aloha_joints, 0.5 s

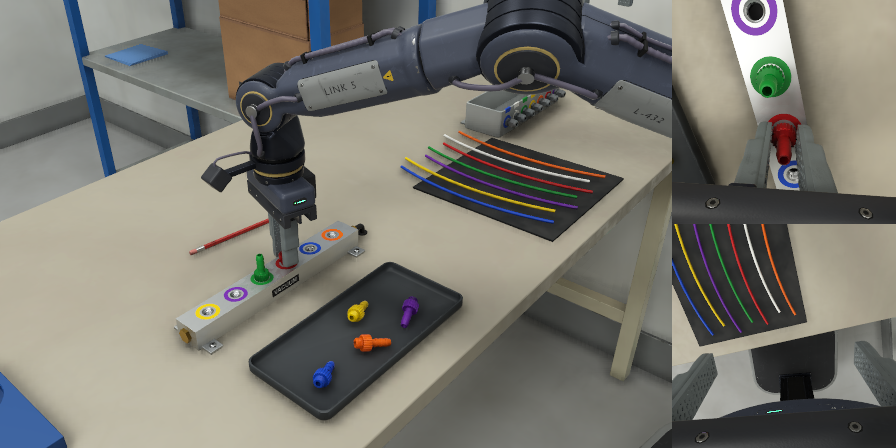R joints -44 34 -10 76 -11 82 37, 445 15 1091, 0 0 -100, 0 -100 0, 110. L joints 42 53 15 49 -31 70 -124, 529 567 849, 0 0 -100, 99 -16 0, 19. Torso joints 499. Camera -135 994 1383, 67 -52 -53, -63 -78 -3
[0.730, 0.924, 0.268, 0.852, -0.536, 1.218, -2.169, 0.17, -0.768, 0.598, -0.183, 1.324, -0.186, 1.433, 0.649, 1.00, 0.499]

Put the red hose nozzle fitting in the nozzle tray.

[0.652, 0.913, 0.083, 0.851, -0.382, 1.191, -1.181, 0.09, -0.767, 0.598, -0.183, 1.324, -0.185, 1.433, 0.649, 1.00, 0.499]
